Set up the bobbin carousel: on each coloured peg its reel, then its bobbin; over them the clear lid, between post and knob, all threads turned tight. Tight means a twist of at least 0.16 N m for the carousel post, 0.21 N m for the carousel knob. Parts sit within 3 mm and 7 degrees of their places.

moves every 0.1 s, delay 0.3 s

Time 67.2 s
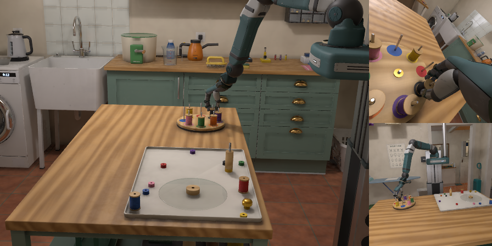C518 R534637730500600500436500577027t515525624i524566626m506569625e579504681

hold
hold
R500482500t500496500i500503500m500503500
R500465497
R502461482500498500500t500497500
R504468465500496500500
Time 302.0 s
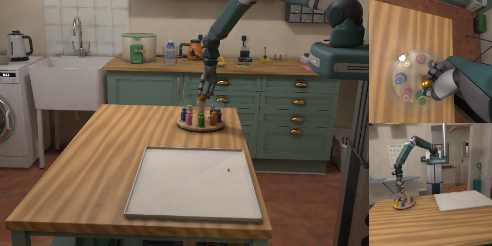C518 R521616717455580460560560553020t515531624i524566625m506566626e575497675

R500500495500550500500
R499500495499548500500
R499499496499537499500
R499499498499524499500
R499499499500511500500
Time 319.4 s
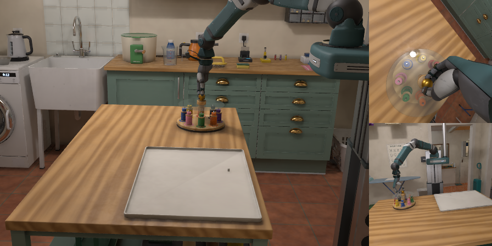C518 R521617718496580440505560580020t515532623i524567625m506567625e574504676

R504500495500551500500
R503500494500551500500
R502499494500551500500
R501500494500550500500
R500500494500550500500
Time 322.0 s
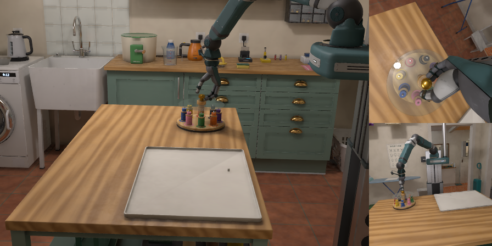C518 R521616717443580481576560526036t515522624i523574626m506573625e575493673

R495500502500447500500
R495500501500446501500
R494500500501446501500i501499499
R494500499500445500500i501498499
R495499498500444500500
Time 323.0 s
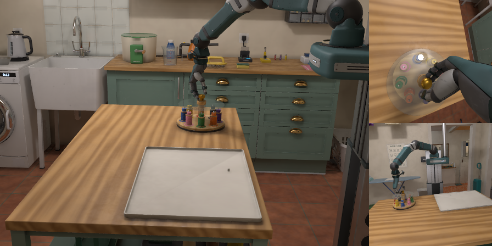C518 R521616718541580456446560559035t515522624i525572625m506572625e572509675

R500499494500443500500
R502500495500443500500
R503500495500444500500
R503499496500445500500
R504499497500446500500
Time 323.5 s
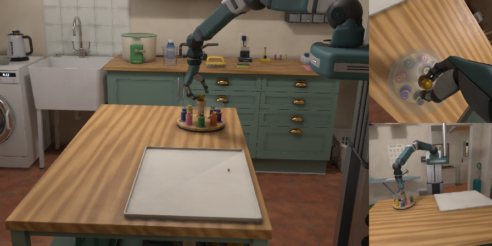C518 R520616717559580514422560482035t515522624i524572625m506572625e568508671

R505500497500446500500
R506500498500446500500i500498500
R506500500500447499500
R505500501500448499500
R504501501500451500500
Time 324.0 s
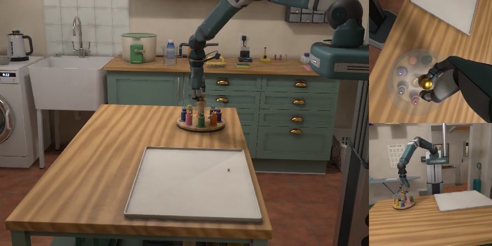C518 R520616717519580557474560425035t515522624i524572625m506572625e568500668

R503502501500462500500i500499500
R502501502500476500500i500500501
R501501501500488500500i500501500
hold
hold
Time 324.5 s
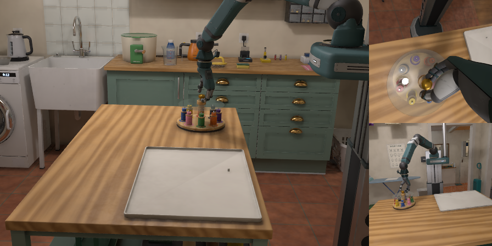C518 R521616717467580551543561433034t515522624i524570625m506572625e570494668

Ri500501500
Ri500501500m500501500
hold
R499501500
R499502500i500502500
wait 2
Rt500505500i500497501m500497501
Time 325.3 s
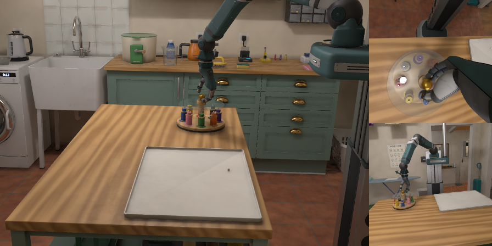C518 R521616717462580547549561438034t515522624i524571625m506571625e570493668

R499501500500501500500m500496501
Rt500505500i500496500
R499501500500502500500t500505500i500500499m500495500
R499501500500504500500t500504500i500501500m500497500
R499500500500506500500t500501500m500500499
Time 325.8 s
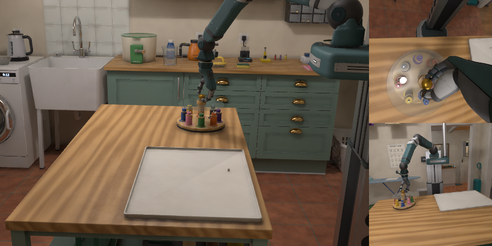C518 R521617717463580548549560437027t515526624i524568626m506568626e570494668

R499500500500511500500t501512497i499493499m500494497
R498500499500518500500t503524491i498487496m499487494
R497500499500531500500t504534485i498482494m499481492
R496500499500543500500
R495500499500550500500i498483494
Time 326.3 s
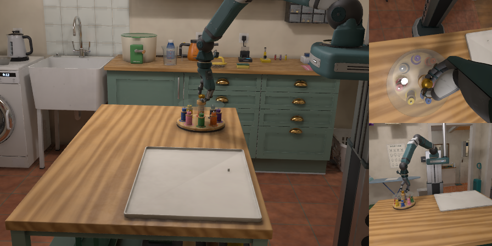C518 R521617717470580552540560431022t515529624i524567625m506567625e570494668

R495500500500552500500
R495500501500553500500
R496500501500553500500
R496500502500554500500
R496500504500554500500
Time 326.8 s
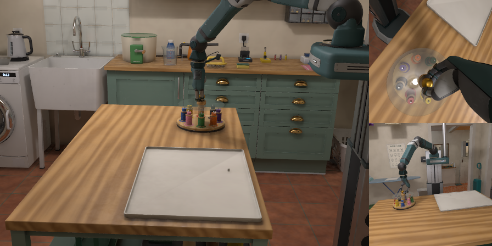C518 R520617717518580558476560424019t515531624i524566625m506566625e568500668

R497500504500555500500
R498500504500555500500
R499500505500556500500
R501500505501556500500
R502500505501555501500
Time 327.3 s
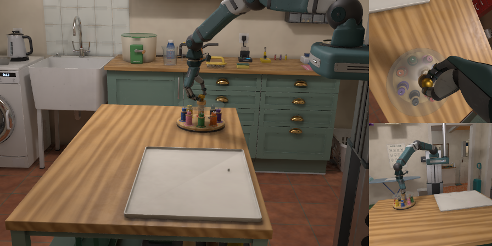C518 R520617718558580515423560479019t515531624i524566625m506566625e568509671

R503500504501555501500
R503500504501556500500
R504500503500556500500
R505500502501555501500
R505500501501554501500
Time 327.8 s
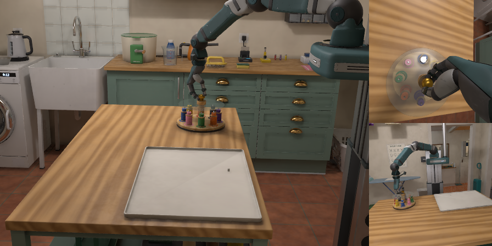C518 R521617718543580458443560556019t515532624i524566625m506566625e571511675

R505500500500554500500
R505500499500552500500
R504500499500544500500
R503500499500535500500
R503500498500531500500
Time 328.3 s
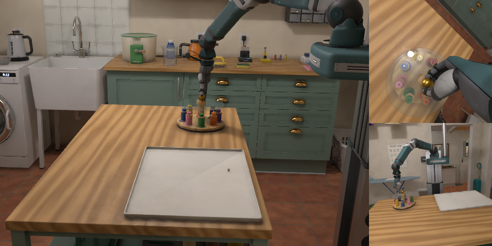C518 R521617718488580441517560578019t515531624i524566625m506566625e574503676

R503500498500529500500t507531486i497482494
R502500497500529500500
R502499497500530500500
R502500497500529500500
R502500497500529500500
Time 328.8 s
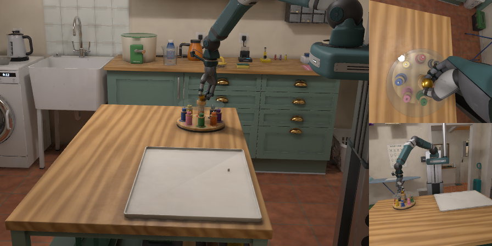C518 R521617717455580460560560553019t512531623i525565625m506566625e575497675

R501500496500529500500t512531486m499481492
R501500497500530500500
R500500498500529500500
R500499498500529500500t514529487i496481493
R500499498499529500500
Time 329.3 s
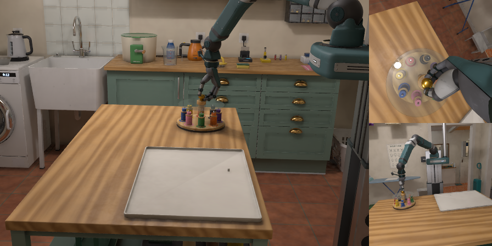C518 R521617717441580488578560516017t510533622i525565625m505565625e574494673

R500499499499527499500t516529487m501484492
R500499501499518499500
Rt516528487i496479491m501494497
hold
R501500506
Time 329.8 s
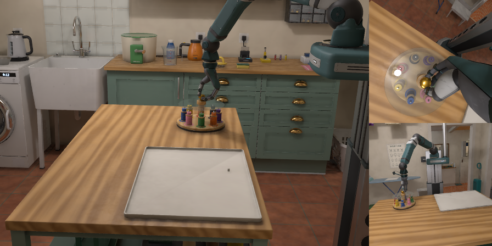C518 R521617715442580518576560477011t510535622i524566625m505557622e572493670

Rt513521492i497484495m500495499
R501499506t505507498i499494499m500498500
Rt500499500i501501500m500501500
Rt500497500i501503500m500503500
R500499505t501496500i501505500m500505500
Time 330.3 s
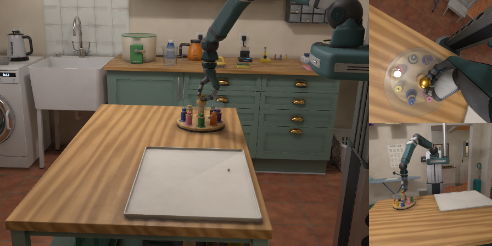C518 R521617715443580519576560475012t510535622i523566625m506557622e572493670

Rt505480502i500518500m501518502
Rt507472501i500525499m501528502
Rt505479501i500527498m502529501
Rt502491500i501526498m501515500
Rt500500501i501517499m501509502
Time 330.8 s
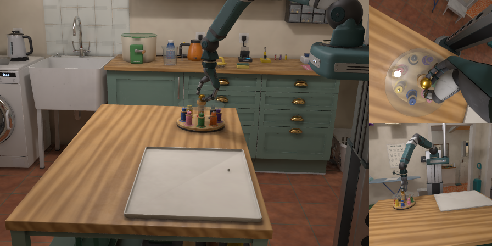C518 R521616716443580520576560474032t511523623i523571625m506569623e572493670

R498500500i501494501m500497501
Ri500488502m499495501
R500499500t501501500i500488502
R500498500
R500495501i500498500m500499500
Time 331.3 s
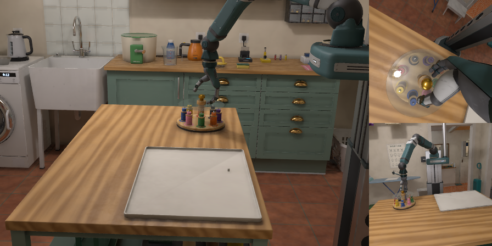C518 R521617717443580519576560474066t514509624i524593624m507588625e572493670

R501482500501498501500
R503469499501495502500
R508469495503486503500
R513478491506477505500
R515485490508472505500
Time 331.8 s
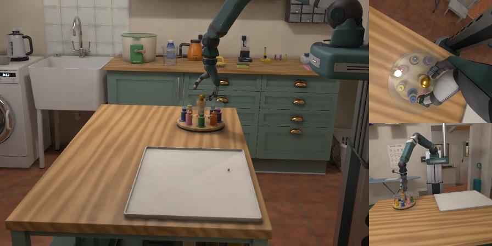C518 R521611717442579519576561476059t515510624i524584625m506585625e573490670

R515488490509470504500
R515489490509471503500
R514490490510472503500
R512491491509476502500
R509493493508481501500
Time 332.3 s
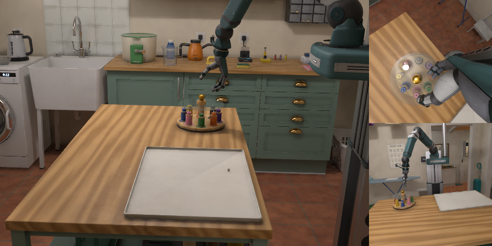C518 R527601711432573499572567519059t515510624i524584625m506585625e580474666

R505496496504489500500
hold
R500500500500500500500
hold
hold
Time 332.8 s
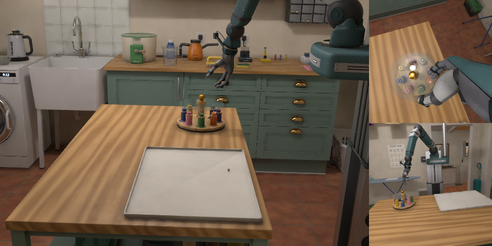C518 R532597707433573486559564549059t515510624i524584625m506585625e585467664

hold
hold
hold
hold
hold
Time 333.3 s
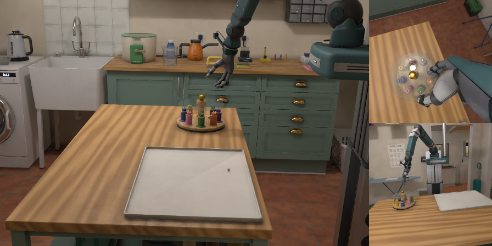C518 R532597707433573486559564549059t515510624i524584625m506585625e585467664

hold
hold
hold
hold
hold
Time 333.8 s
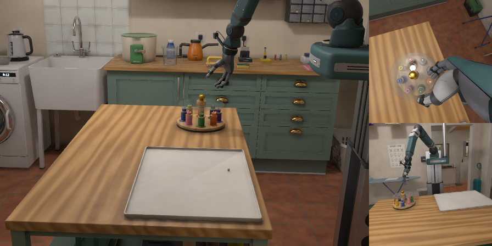C518 R532597707433573486559564549059t515510624i524584625m506585625e585467664

done
